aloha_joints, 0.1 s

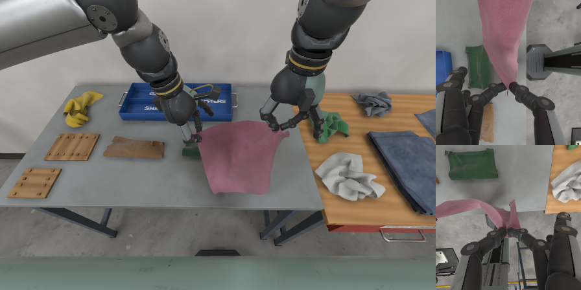R joints 144 33 -117 125 -68 39 -91, 410 -144 346, 0 0 -100, 0 -100 0, 0, tips 0 -11 143, 23 88 141, 0 5 144, -23 78 145. L joints 100 36 -79 121 -83 17 173, 432 52 287, -1 -29 -96, -99 11 -2, 0, tips 0 10 144, 23 -77 146, 0 -7 145, -23 -78 145. Torso joints 809. Base. Head 0 54. Camera 128 0 665, 58 0 -81, 0 -100 0
[1.750, 0.621, -1.371, 2.106, -1.456, 0.304, 3.016, 0.00, 0.000, 0.010, 0.144, 0.023, -0.077, 0.146, 0.000, -0.007, 0.145, -0.023, -0.078, 0.145, 2.516, 0.572, -2.048, 2.187, -1.187, 0.672, -1.586, 0.00, 0.000, -0.011, 0.143, 0.023, 0.088, 0.141, 0.000, 0.005, 0.144, -0.023, 0.078, 0.145, 0.809, 0.000, 0.000, 0.000, -0.001, 0.949]

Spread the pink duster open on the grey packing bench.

[1.750, 0.621, -1.371, 2.106, -1.456, 0.304, 3.016, 0.00, 0.000, -0.001, 0.138, 0.023, -0.078, 0.145, 0.000, 0.012, 0.136, -0.023, -0.078, 0.145, 2.516, 0.572, -2.049, 2.186, -1.188, 0.673, -1.587, 0.00, 0.000, 0.000, 0.138, 0.023, 0.089, 0.140, 0.000, -0.011, 0.136, -0.023, 0.078, 0.145, 0.809, 0.000, 0.000, 0.000, -0.003, 0.949]
